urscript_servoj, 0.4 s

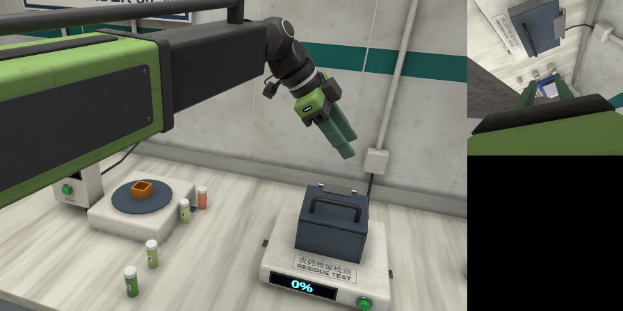R joints 59 204 -37 -72 87, 339 -761 345, -33 -55 -76, 69 -70 21, 45. Torso joints 840. Camera -127 -260 651, 78 -41 -47, -45 -89 3
servoj([1.0271, 0.204, -0.6435, -1.2650, 1.5139])
rq_move(150)
set_torso([0.840])

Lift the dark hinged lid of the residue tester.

set_torso([0.792])
